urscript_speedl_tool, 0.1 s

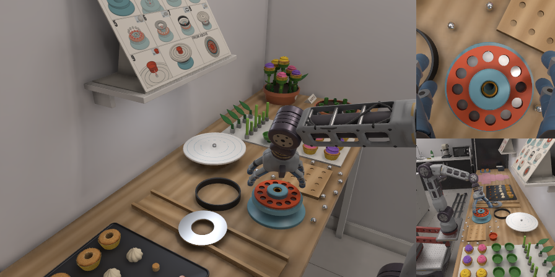R 185 553 786, 4 88 48, 100 0 -9, 126, tips 19 -73 146, 18 72 146, -18 73 147, -18 -72 146. Camera 652, -1 47 88, 100 2 0

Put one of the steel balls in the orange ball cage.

speedl(in_tool([0.155, -0.099, 0.061, 0.04, -0.53, -0.01]), a=5)
rq_move(26)
set_thumb([0.000, 0.033, 0.001])
set_index([0.000, -0.036, 0.001])
set_middle([0.000, -0.033, 0.001])
set_ring([0.000, 0.036, 0.001])
